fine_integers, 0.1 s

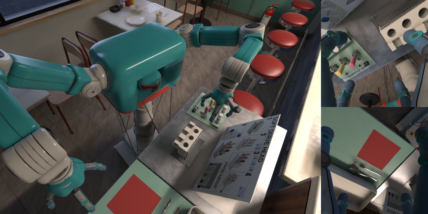R 359 -477 1199, 0 0 -100, 0 100 0, 126, tips 0 -73 123, 72 0 123, 0 72 123, -72 0 123. L 420 81 1135, 0 0 -100, 37 -93 0, 97, tips 0 57 124, 54 0 124, 0 -54 124, -54 0 124. Base. Camera 578 -403 1699, -44 43 -79, 66 75 4
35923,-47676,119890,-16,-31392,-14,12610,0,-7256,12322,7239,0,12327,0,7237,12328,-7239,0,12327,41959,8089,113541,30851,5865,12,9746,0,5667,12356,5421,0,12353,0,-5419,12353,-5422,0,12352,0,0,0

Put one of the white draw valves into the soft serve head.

35930,-47678,119890,-18,-31398,-5,12610,0,-7253,12323,7235,0,12329,0,7235,12329,-7235,0,12329,41964,12513,109308,30112,8927,3,8417,0,5167,12356,4321,0,12353,0,-4319,12353,-4321,0,12352,-13,0,0
